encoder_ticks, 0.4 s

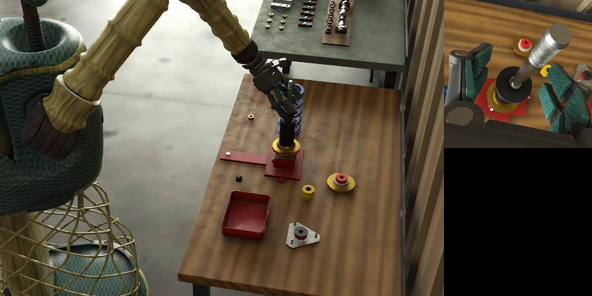R joints 140 -10 28 105 -86 -48 128, 799 -1 253, 59 -39 -70, -55 -84 0, 75. Torso joints 578. Base. Camera 279 -1698 1490, 13 77 -63, 98 -17 0
3643,1939,2370,3241,1073,1498,3506,75,578,0,0,2048

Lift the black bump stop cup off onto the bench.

3643,1939,2370,3241,1073,1498,3506,38,578,0,0,2048
